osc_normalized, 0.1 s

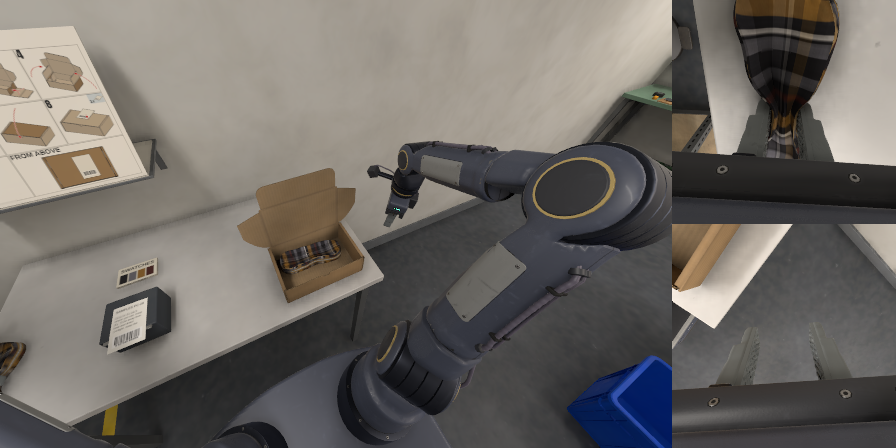R 405 -395 163, 18 1 -98, 69 -71 12, 43. L 475 646 19, 0 0 -100, -5 -100 0, 23. Base. Camera 43 -34 665, 60 -30 -74, -45 -90 0

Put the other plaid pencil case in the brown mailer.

[0.000, 0.000, 0.000, 0.000, 0.000, 0.000, 0.21, 0.000, 0.000, 0.000, 0.000, 0.000, 0.000, 0.59, 0.000, 0.000, 0.000]
